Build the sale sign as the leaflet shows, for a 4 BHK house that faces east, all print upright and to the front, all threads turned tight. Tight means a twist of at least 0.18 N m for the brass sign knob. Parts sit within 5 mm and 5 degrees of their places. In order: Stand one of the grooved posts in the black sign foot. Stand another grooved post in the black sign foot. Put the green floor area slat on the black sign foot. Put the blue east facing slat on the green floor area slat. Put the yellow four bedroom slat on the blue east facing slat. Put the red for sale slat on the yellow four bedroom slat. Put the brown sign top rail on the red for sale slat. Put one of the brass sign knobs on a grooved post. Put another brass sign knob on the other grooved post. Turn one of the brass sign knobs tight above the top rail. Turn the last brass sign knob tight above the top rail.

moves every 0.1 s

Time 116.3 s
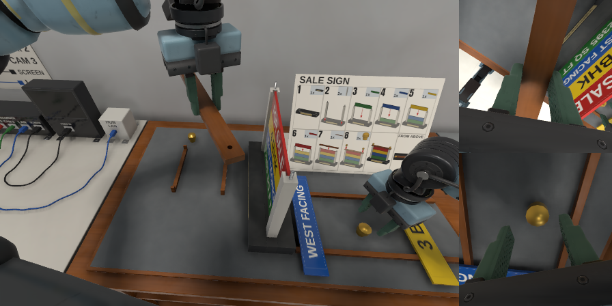C546 R589622305501600500527500404052e630558240 L494556328500600500595500532029e422520309 E515546

L548499501500520500500e546496505
L544501502501517499500e541497502
L542505502501517499500
L541509501501516500500
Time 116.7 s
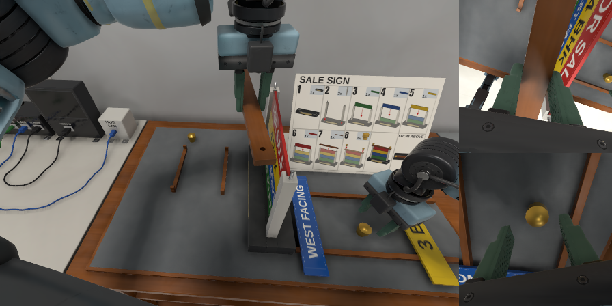C546 R589622305501600500528500404052e630558240 L514556329500600500600500504029e441519310 E515546

L529514501501511500500
L513518501500505500500
L502513501
L500506500
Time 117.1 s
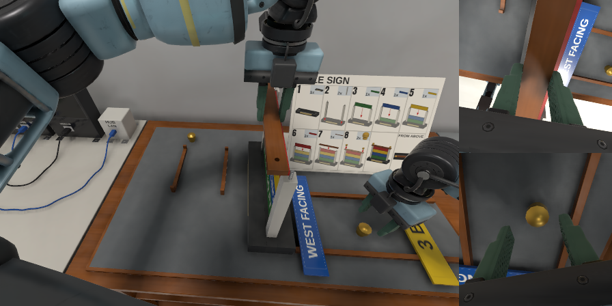C546 R589621305500600500528500404052e630558240 L521562329500600500600500494029e449522310 E515546

hold
hold
L500500500
hold
hold
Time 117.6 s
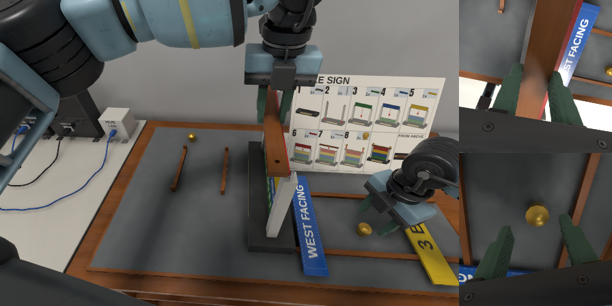C546 R589621305500600500528500404052e630558240 L522563329500600500600500494029e449522311 E515546

L503500500
L506501500
L511502500500500499500
L515503500
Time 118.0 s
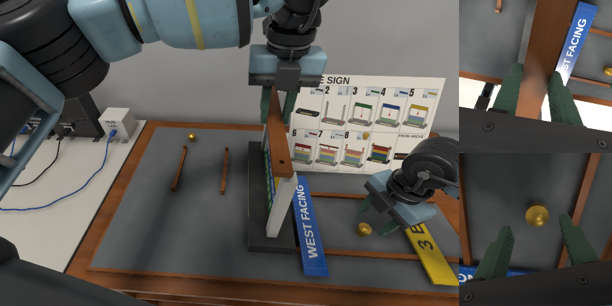C546 R589621305500600500528500404052e630558240 L524563329501600500600499494029e451522310 E515546

L514502499
L510502500
L505502500
L502503500
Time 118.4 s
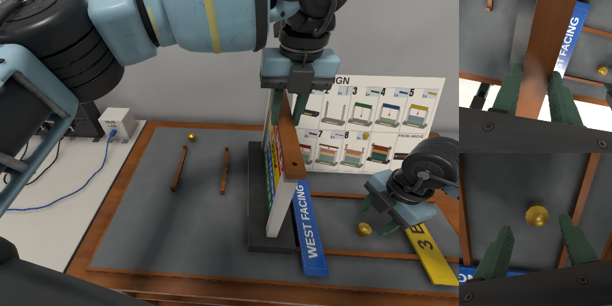C546 R589621305500600500528500404052e630558240 L529564329501600500600499494029e455523310 E515546

L500506500
L500509500
L500508500
L500507500
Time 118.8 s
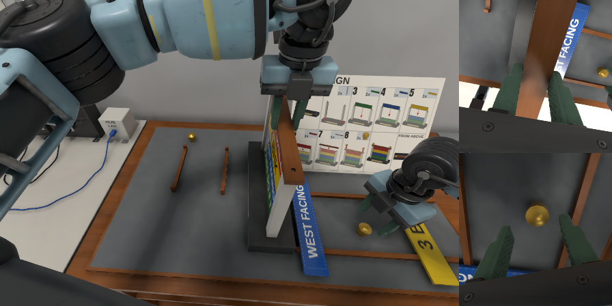C546 R589621305500600500528500404052e630558240 L529567329501600501600499494029e455524310 E515546

hold
hold
hold
L500497499
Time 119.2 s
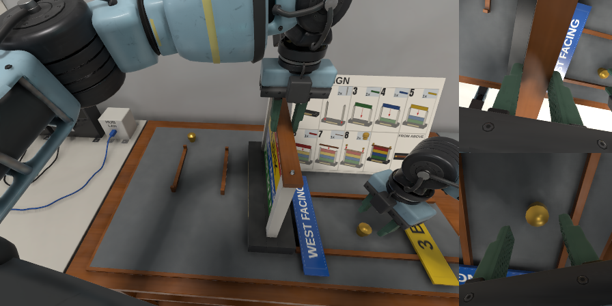C546 R589621305500600500528500404052e630558240 L529568329501600501600499494029e455525310 E515546

L499493499
L497490500499501500500
L493490501
L488492501499500500500
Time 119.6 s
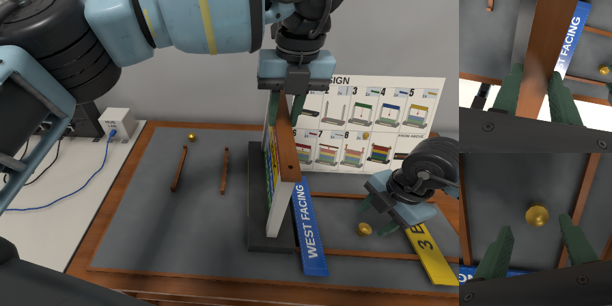C546 R589621305500600500528500404052e629558240 L527564329501600499600499494029e454524310 E515546

L483495501
L484497501499501500500
L490498501499500500500
L496499500
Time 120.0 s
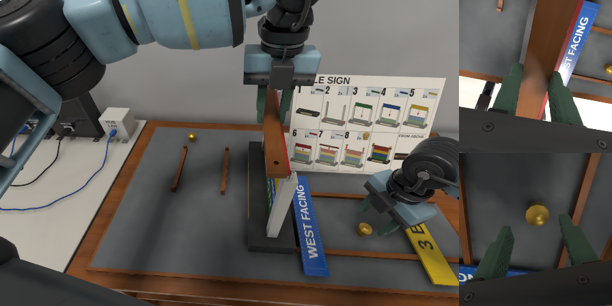C546 R589621305500600500528500404052e630558240 L521563330501600498600499493029e449523311 E515546

hold
hold
hold
L503500500
L507500500
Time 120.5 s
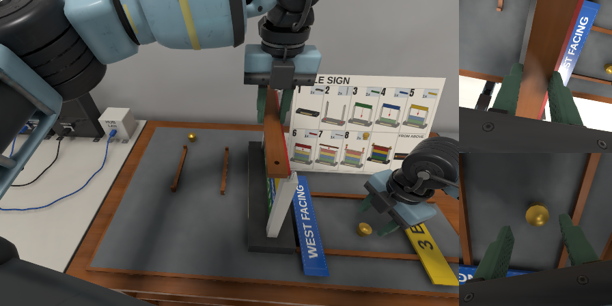C546 R589621305500600500528500404052e630558240 L522563329501600497600499493029e449523311 E515546

L512501499499500501500
L515501499
L515501499
L511501500500500500500
